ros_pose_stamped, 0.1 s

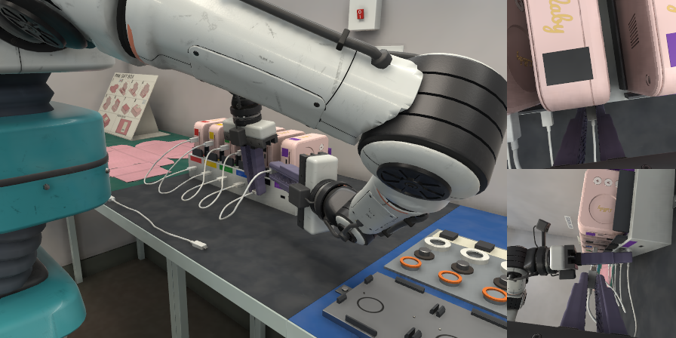R 476 -89 126, 33 95 0, 0 0 -100, 12. L 540 33 46, 18 0 -98, -1 -100 -1, 16. Base. Camera -84 -599 349, 67 69 -28, 72 -70 0
right_pose: {position: {x: 0.4759, y: -0.0893, z: 0.1257}, orientation: {x: -0.697, y: 0.118, z: -0.116, w: 0.698}}
right_gripper: {position: 0.0119}
left_pose: {position: {x: 0.5402, y: 0.0332, z: 0.0458}, orientation: {x: -0.996, y: 0.007, z: -0.090, w: 0.003}}
left_gripper: {position: 0.0161}
base: {forward: 0.0000, left: 0.0000, turn_left: 0.000}

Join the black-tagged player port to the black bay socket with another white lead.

right_pose: {position: {x: 0.4758, y: -0.0894, z: 0.1258}, orientation: {x: -0.697, y: 0.118, z: -0.116, w: 0.698}}
right_gripper: {position: 0.0000}
left_pose: {position: {x: 0.5395, y: 0.0326, z: 0.0459}, orientation: {x: -0.996, y: 0.007, z: -0.090, w: 0.002}}
left_gripper: {position: 0.0259}
base: {forward: 0.0001, left: 0.0000, turn_left: 0.000}
